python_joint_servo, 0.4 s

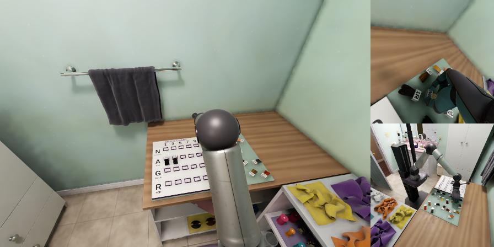R joints -14 39 -17 85 -33 46 87, 634 -69 29, 0 0 -100, 45 -89 0, 8, tips 15 30 124, 16 63 126, 7 43 69, -9 40 61, -21 40 56. Torso joints 519. Base. Camera 29 147 639, 79 -6 -61, -7 -100 0
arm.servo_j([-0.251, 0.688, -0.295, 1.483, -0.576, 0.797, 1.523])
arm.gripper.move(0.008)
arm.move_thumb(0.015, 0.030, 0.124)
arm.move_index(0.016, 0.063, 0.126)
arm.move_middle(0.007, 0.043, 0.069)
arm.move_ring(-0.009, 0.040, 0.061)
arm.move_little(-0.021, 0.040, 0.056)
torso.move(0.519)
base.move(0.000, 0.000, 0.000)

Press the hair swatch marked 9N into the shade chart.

arm.servo_j([-0.377, 0.680, -0.296, 1.363, -0.519, 1.111, 1.707])
arm.gripper.move(0.000)
arm.move_thumb(0.016, 0.045, 0.119)
arm.move_index(0.018, 0.046, 0.120)
arm.move_middle(0.007, 0.043, 0.065)
arm.move_ring(-0.010, 0.041, 0.058)
arm.move_little(-0.021, 0.040, 0.053)
